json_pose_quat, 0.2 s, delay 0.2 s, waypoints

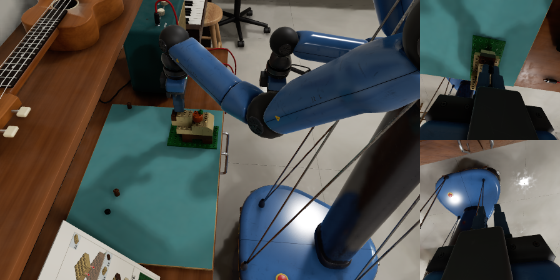R 191 -215 807, 1 0 -100, 0 -100 0, 18. L 471 -151 834, 0 0 -100, 0 -100 0, 8. Base. Camera 331 558 1510, 4 -65 -76, -100 -8 1
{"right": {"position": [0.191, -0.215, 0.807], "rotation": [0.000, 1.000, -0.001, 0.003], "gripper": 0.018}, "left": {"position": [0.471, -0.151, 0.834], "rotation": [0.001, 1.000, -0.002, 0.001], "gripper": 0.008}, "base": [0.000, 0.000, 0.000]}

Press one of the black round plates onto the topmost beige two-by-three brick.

{"left": {"position": [0.469, -0.151, 0.831], "rotation": [0.000, 1.000, 0.000, 0.001], "gripper": 0.000}}
